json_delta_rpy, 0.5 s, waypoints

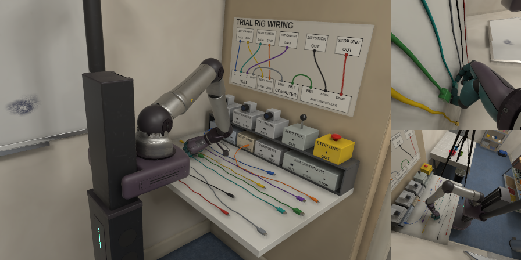R 424 273 2, 0 69 -72, -100 0 1, 9, tips 17 26 106, 18 57 108, 6 44 74, -10 41 66, -21 40 59. Base. Camera -447 -806 683, 60 71 -36, 77 -64 4

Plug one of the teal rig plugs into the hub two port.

{"arm": {"position": {"x": 1.4, "y": -0.5, "z": -2.2}, "rotation": {"roll": 0.0, "pitch": -0.2, "yaw": -0.1}, "grip": 0.00, "thumb": {"thumb_x": 1.0, "thumb_y": 6.9, "thumb_z": -1.9}, "index": {"index_x": 1.0, "index_y": -5.9, "index_z": -3.1}, "middle": {"middle_x": 0.0, "middle_y": 0.1, "middle_z": -4.0}, "ring": {"ring_x": 0.0, "ring_y": 0.0, "ring_z": -4.0}, "little": {"little_x": 1.0, "little_y": 0.0, "little_z": -3.4}}, "base": {"forward": 0.2, "left": 0.0, "turn_left": 0.0}}
